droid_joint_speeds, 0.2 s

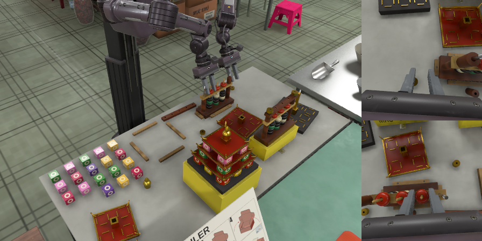R joints 104 16 -121 111 -70 -20 23, 469 -88 947, 40 -15 -91, -35 -94 0, 29. L joints 92 40 -119 111 -40 -30 -50, 508 103 910, 47 -17 -87, -35 -94 0, 26. Torso joints 794. Base. Camera 933 -1152 1812, -37 64 -67, 86 50 0

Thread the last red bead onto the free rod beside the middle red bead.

[0.00, 0.00, 0.00, 0.00, 0.00, 0.00, 0.00, 0.62, 0.00, 0.00, 0.00, 0.00, 0.00, 0.00, 0.00, 0.77, 0.000, 0.000, 0.000, 0.00]
